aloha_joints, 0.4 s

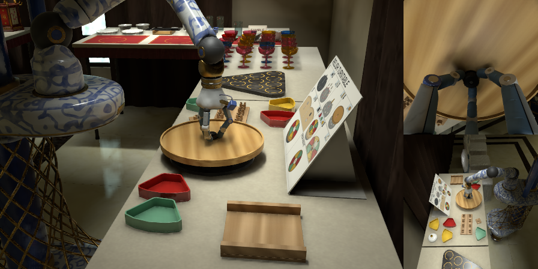R joints -42 59 -50 107 63 48 120, 507 31 72, 0 0 -100, -96 -29 0, 29, tips 0 -22 146, 21 9 146, -18 14 146. Torso joints 576. Base. Camera 682 -1132 574, -16 91 -39, 99 16 -2
[-0.725, 1.029, -0.876, 1.865, 1.097, 0.834, 2.097, 0.20, 0.000, -0.022, 0.146, 0.021, 0.009, 0.146, -0.018, 0.014, 0.146, 0.576, 0.000, 0.000, 0.000]

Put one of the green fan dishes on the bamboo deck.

[-0.725, 1.030, -0.876, 1.864, 1.096, 0.834, 2.098, 0.30, 0.000, -0.029, 0.146, 0.026, 0.014, 0.146, -0.025, 0.015, 0.146, 0.576, 0.000, 0.000, 0.000]
